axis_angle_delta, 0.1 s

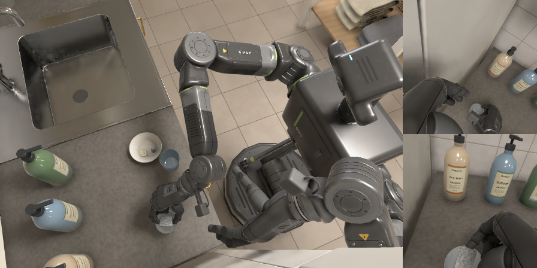R 571 55 984, 23 41 -88, 93 -35 8, 19, tips 16 22 124, 15 69 125, 6 44 66, -10 42 59, -22 41 53. L 435 100 1270, 34 -68 -65, -65 -67 36, 96, tips 15 12 123, 21 -106 124, 4 -106 125, -13 -107 122, -28 -104 102. Camera 517 158 1801, -15 -35 -92, -93 37 1

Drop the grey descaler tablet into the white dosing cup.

right position: 0.0 0.0 0.1; gripper: 0.4; thumb: 0.0 0.6 -0.1; index: 0.1 -0.5 -0.1; middle: 0.0 0.0 0.0; ring: -0.1 0.0 0.1; little: 0.0 0.0 0.0
left position: 0.0 0.0 0.0; rotation: 0.81 -0.58 -0.09 0.1
